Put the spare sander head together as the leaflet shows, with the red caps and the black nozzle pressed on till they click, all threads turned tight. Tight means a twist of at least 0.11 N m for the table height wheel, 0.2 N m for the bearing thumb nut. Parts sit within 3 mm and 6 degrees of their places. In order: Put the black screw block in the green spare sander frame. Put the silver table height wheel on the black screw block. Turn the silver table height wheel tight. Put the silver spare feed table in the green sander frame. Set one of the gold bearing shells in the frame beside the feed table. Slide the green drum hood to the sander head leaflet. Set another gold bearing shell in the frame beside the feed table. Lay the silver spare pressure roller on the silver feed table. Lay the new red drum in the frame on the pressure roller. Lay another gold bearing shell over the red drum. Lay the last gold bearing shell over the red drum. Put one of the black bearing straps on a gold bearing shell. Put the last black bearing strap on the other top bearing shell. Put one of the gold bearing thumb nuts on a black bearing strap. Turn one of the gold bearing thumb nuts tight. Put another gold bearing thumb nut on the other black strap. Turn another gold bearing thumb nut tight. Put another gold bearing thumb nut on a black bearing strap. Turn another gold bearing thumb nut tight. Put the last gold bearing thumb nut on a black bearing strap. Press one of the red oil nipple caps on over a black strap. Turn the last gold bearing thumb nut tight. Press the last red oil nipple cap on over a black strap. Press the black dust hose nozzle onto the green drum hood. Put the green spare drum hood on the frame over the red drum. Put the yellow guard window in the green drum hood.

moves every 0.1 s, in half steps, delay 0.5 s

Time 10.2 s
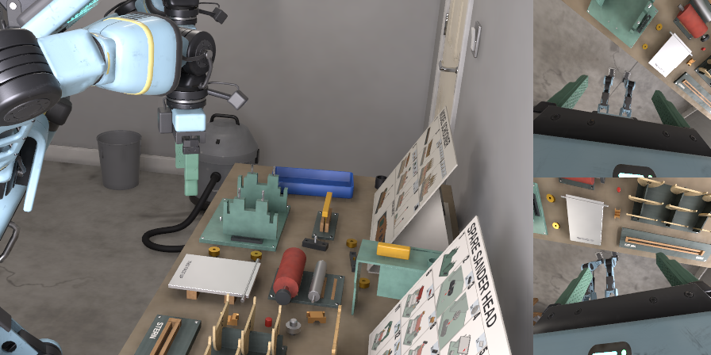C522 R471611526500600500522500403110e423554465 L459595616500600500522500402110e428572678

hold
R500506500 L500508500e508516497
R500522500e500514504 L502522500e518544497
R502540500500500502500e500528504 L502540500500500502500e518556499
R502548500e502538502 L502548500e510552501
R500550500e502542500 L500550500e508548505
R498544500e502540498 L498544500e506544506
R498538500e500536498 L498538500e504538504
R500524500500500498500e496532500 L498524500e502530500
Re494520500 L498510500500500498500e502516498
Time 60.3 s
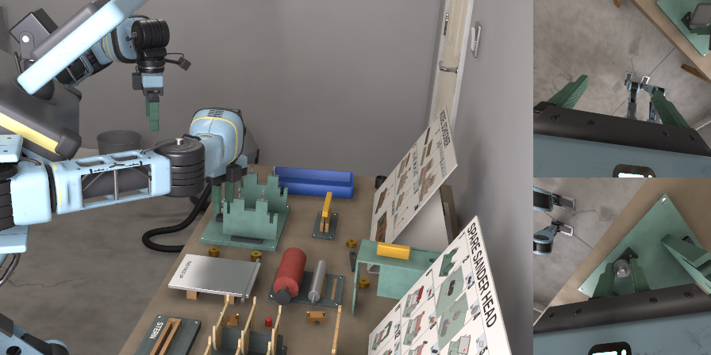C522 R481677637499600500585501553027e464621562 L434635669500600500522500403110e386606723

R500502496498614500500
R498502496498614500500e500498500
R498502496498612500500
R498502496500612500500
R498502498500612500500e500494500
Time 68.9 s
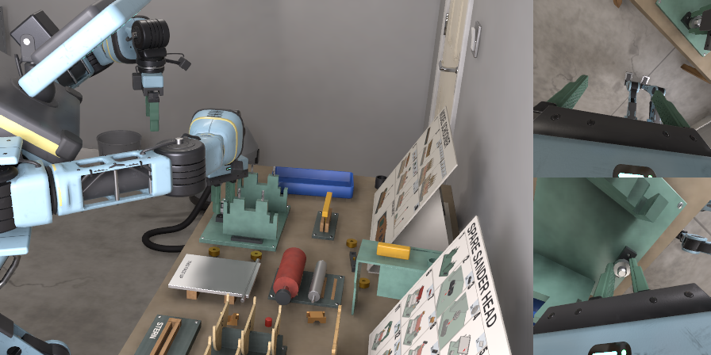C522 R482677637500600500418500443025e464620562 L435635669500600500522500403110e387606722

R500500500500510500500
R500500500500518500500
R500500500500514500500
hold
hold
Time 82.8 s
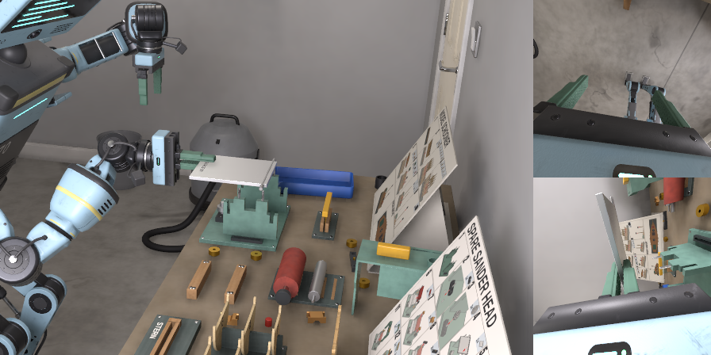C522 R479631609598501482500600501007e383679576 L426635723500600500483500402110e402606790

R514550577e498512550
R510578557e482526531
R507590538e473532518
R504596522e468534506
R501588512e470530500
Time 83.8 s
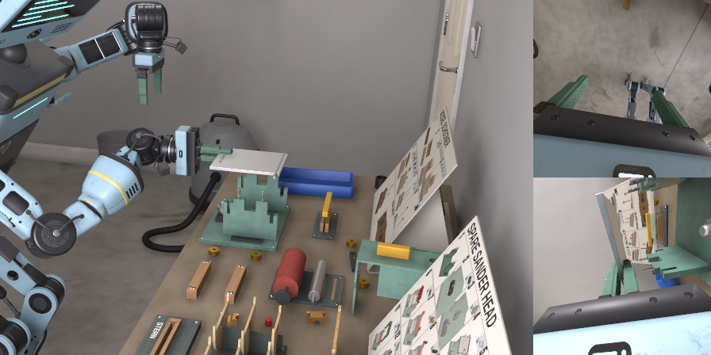C522 R486649644598500482500600501007e386681600 L426635723500600500483500402110e402606790

hold
hold
hold
hold
R500496498
hold
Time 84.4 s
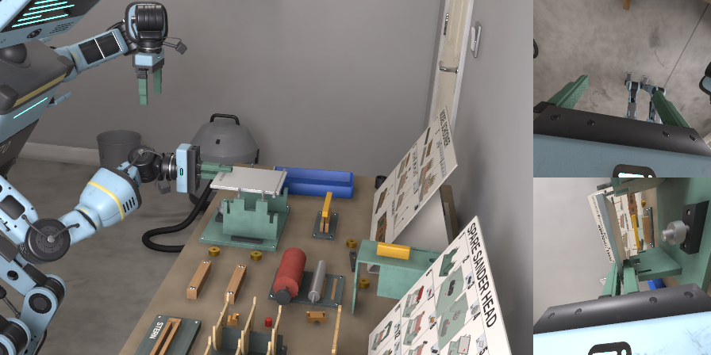C522 R486656645598500482500600501007e384683601 L426635723500600500483500402110e402606790

hold
R498496500
hold
R498506498
R493524492500500500500
R493536490
R496538494e487510491
R498528500
R500512500
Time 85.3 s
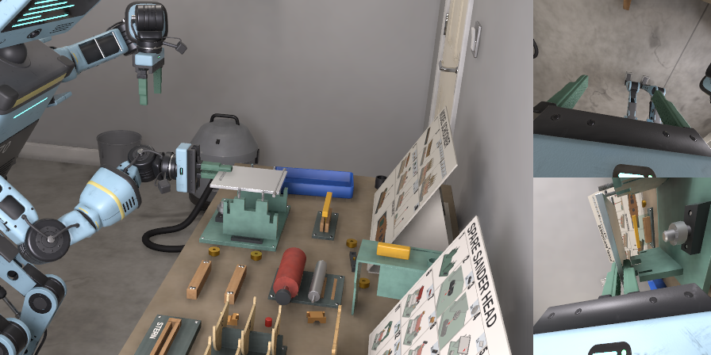C522 R486657645598500482500600501007e384683600 L426635723500600500483500402110e402606790

hold
hold
hold
R500502500
R500506500496500498500
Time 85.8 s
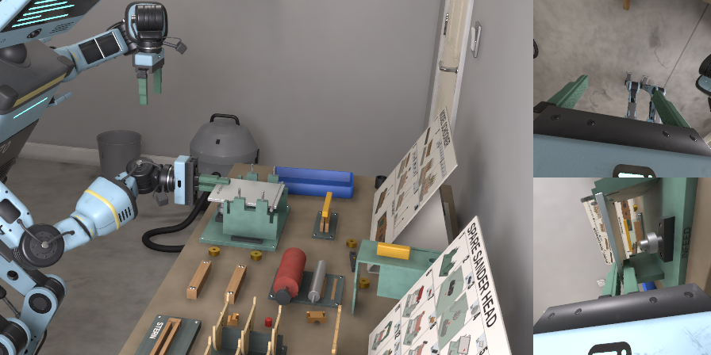C522 R485665643598501482499600501007e381686599 L426635723500600500483500402110e402606790

R500508500
R498508500
R498508500
R500508500
R498510500
R498510500
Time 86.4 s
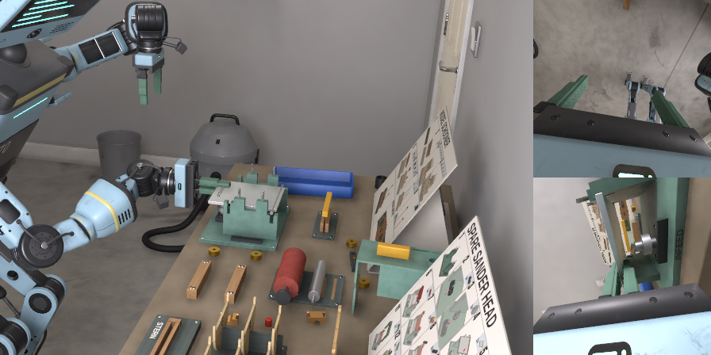C522 R485666643598501482499600500007e381686599 L426635723500600500483500402110e402606790

R498506500
R498506502e490508507
R498506502e487510513
R498506500e487510511
hold
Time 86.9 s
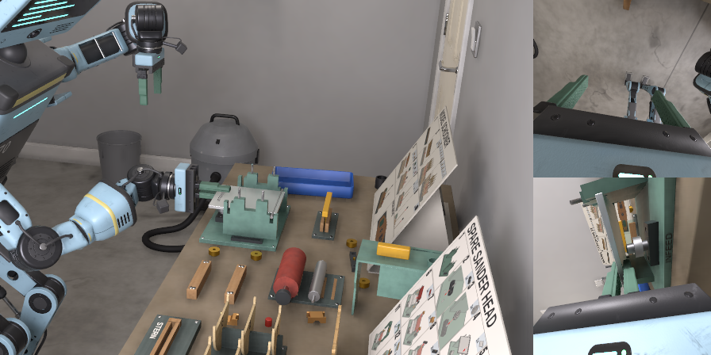C522 R486669643598501482499600500007e380687599 L426635723500600500483500402110e402606790

hold
hold
R498502500500500502515
R498502500500500500507
hold
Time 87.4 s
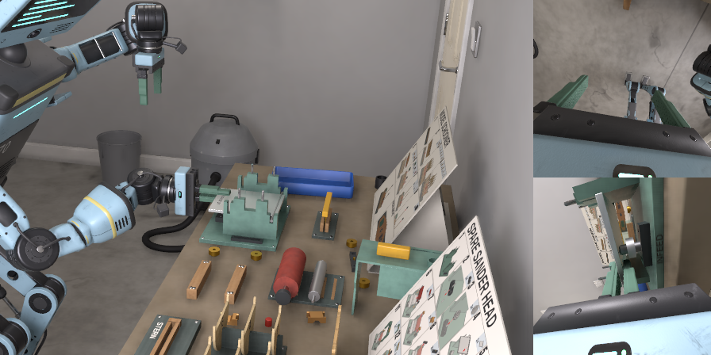C522 R486671643598501482499600500007e377689601 L426635723500600500483500402110e402606790

hold
R488502501
R466500505
R448498508500500502500
R442496508
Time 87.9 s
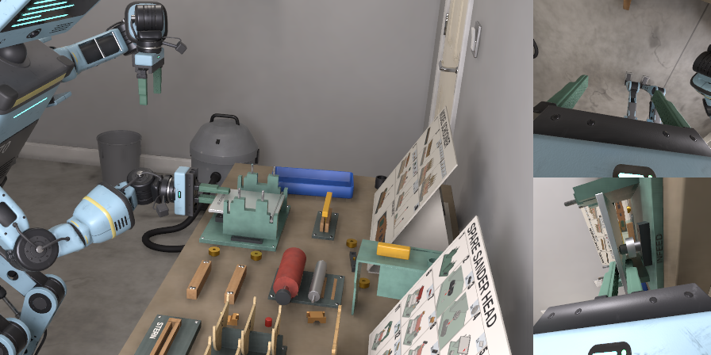C522 R485671643598501482499600500014e377689601 L426635723500600500483500402110e402606790

R443480486503502514500e479512486
R446452450509502537500e500498478
R460448447507500540500e522484472
R480472473504498522500e535474459
Re538468451
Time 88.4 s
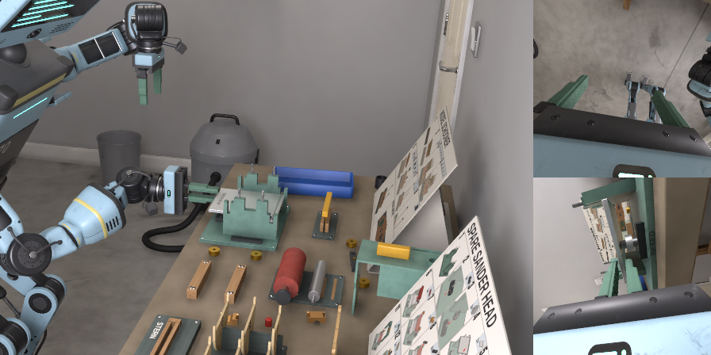C522 R475671645598502482498600500014e371693600 L426635723500600500483500402110e402606790

R502500500500500500500e538464451
Re537460453
R500500500e537458457
R491488483503500512526e533458461
R468462450507500536500e530458466
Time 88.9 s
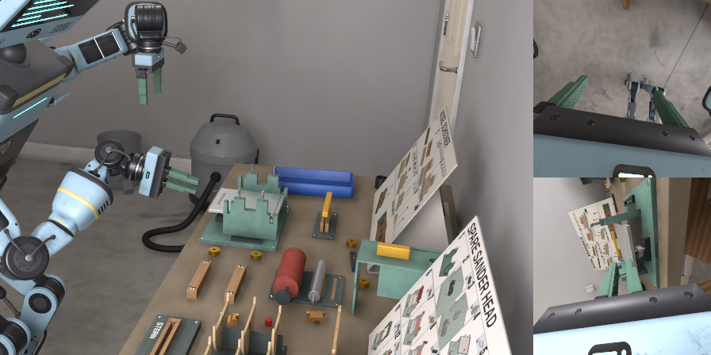C522 R467663637596524483477597504014e376688591 L426635723500600500483500402110e402606790

R455448437507500546500e526462476
R460462453507500538500e519472489
R474478468504500526500
R480482473504500522500
R480482473503500520500
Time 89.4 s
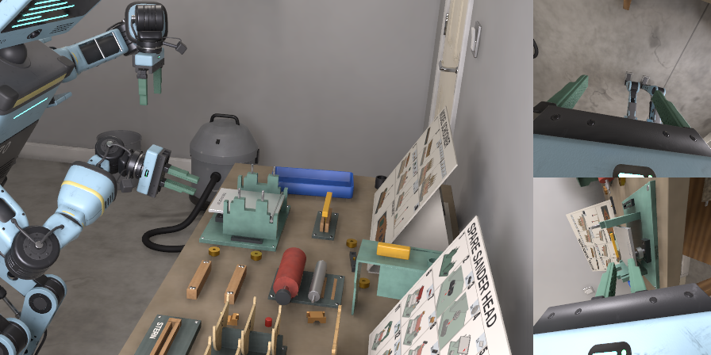C522 R464659632592535483466594507035e385677579 L426635723500600500483500402110e402606790

R480478477503498520500e522462476
R480480475503500520500e530408424
R473480462504502528500e525382402
R464478451507502536500e510384413
R460474451507500538500e496396424
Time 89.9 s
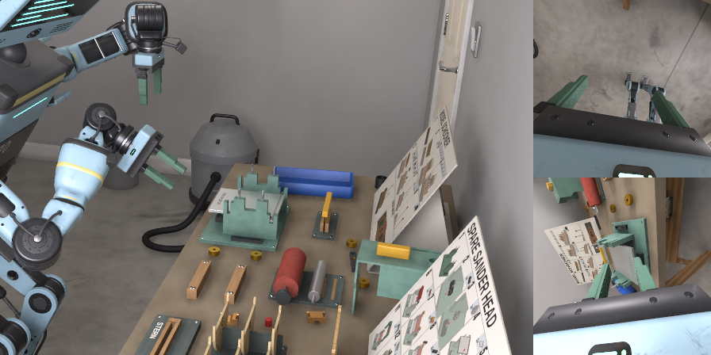C522 R456651622580558486443581510040e389672578 L426635723500600500483500402110e402606790

R456470445507500542500e485402431
R445470434510500549500e471406432
R436468425512500557500e457406429
R432470421512500559500e447410434
R434472423510500559500e446416446
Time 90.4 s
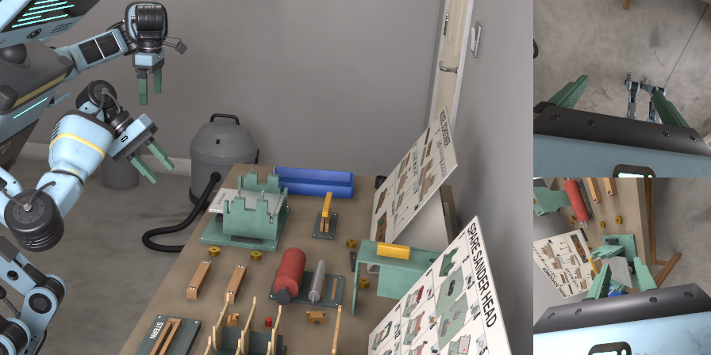C522 R446644610559580489421560514040e394645557 L426635723500600500483500402110e402606790

R445478438510502549500e453432461
R461486457509502535500e464452475
R478494476503500518500e481478487
R493498490500500506500e494496494
Re500500500
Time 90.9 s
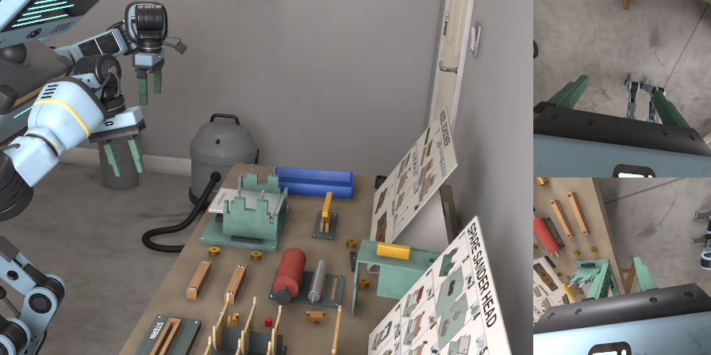C522 R431637592517599497403517517040e382620539 L426635723500600500483500402110e402606790

hold
hold
hold
hold
R500502500
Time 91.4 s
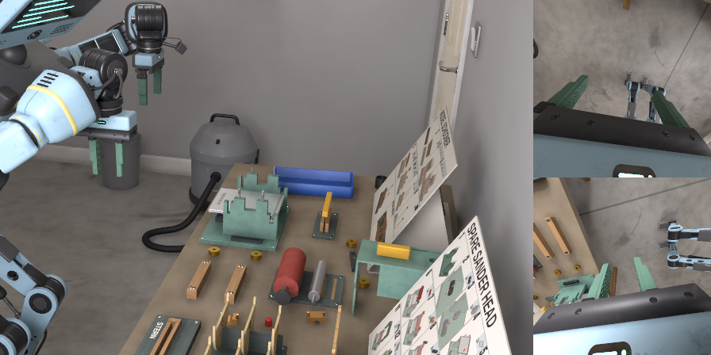C522 R425634586500600500402500518040e377614536 L426634723500600500483500402110e402606790

R502504500
hold
hold
hold
R519502481494484500487e502488502
R543506457486466501500e502478504
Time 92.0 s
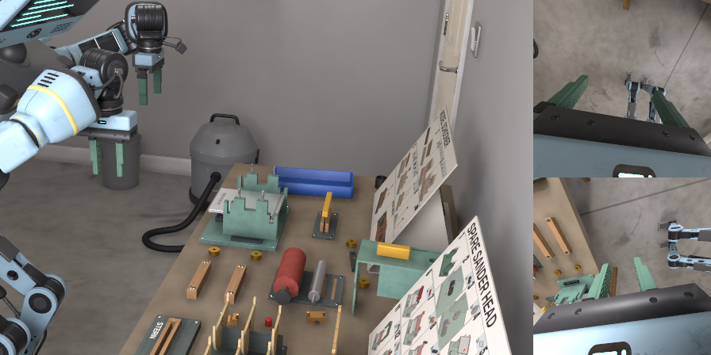C522 R426635586500600500402500518040e377614536 L426635723500600500483500402110e402606790

R564520437482452501500e500470504 Le500498500
R575536426478440500500e496460504
R580550418476436496500e494476500
R584552418475436492500e500502500
R584554420477436490500e502518498
R585556424479436486500
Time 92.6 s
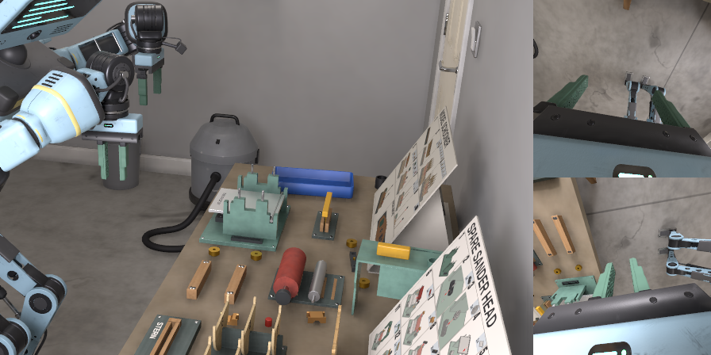C522 R432636580500600494400500501027e378610537 L426635723500600500483500402110e402606790

R585558426481436483500
R585558428483434481500
R583560430484434479500
R581562434486436479500
R574560442490442479500
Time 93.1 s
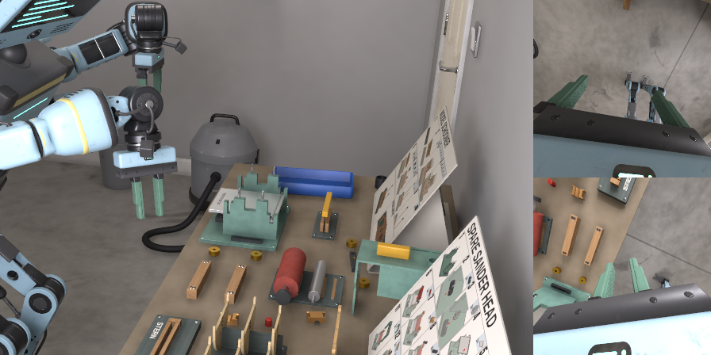C522 R454650558515596477416500445027e378611537 L426635723500600500483500402110e402607790

R563556451492448479500
R546548465495460482500
R529536480497472488500
R516520493499484492500
hold
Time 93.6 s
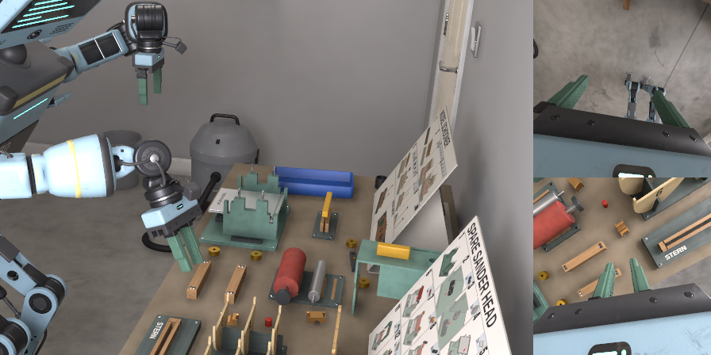C522 R478667538546587484466500406027e377621535 L426635723500600500483500402110e402606790

hold
hold
R507512491
R517526483502502500500
R519530487
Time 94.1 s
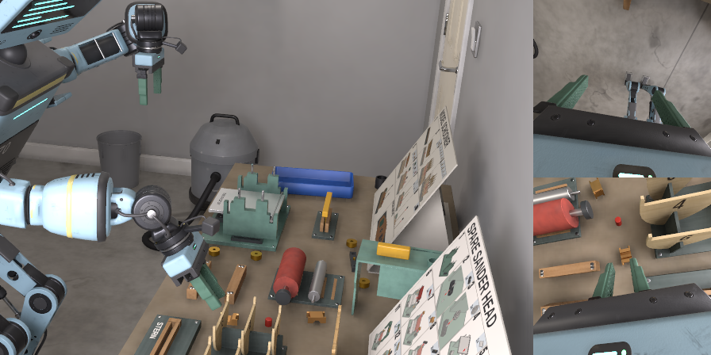C522 R485675533557582493489500401027e377627535 L426635723500600500483500402110e402607790

R518526495
R510516497
R504504500
hold
hold
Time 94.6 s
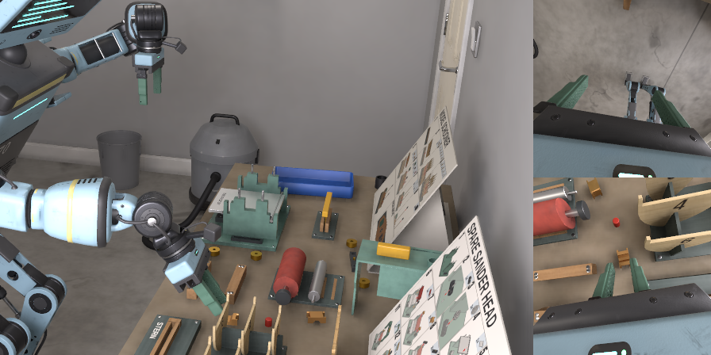C522 R488679530557582493488501401027e380629538 L426635723500600500483500402110e402607790

R500500500500500500492
hold
R500500500500500500492
hold
hold
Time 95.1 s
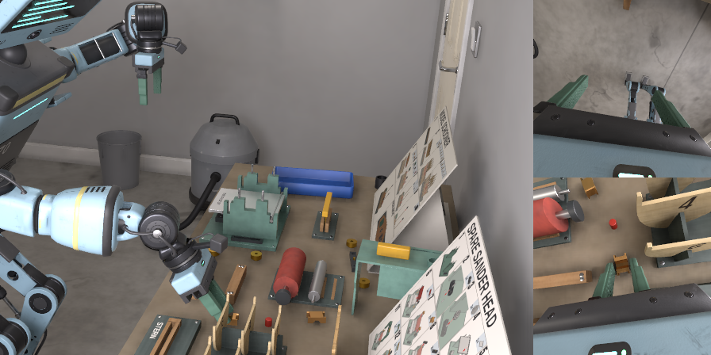C522 R489682530557582493488501401027e381630539 L426635723500600500483500402110e402606790

hold
R500472500
R500444506e500468496
R505424534
R507422568
R511428593500502500500
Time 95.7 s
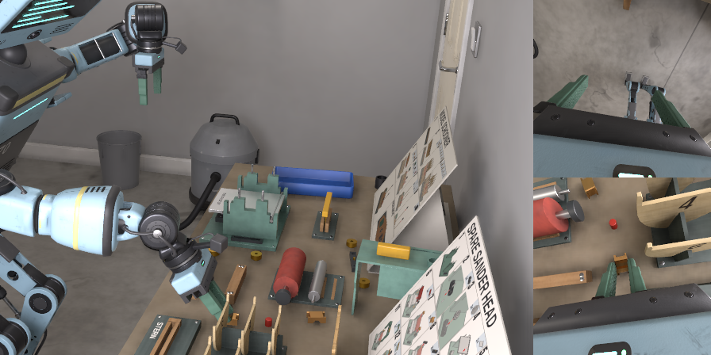C522 R489682530557582494488501401020e381630539 L426635723500600500483500402110e402607790

R512436603
R512444609500502500500e528468526
R512448611e532466532
R513452615500502500500
R511458616
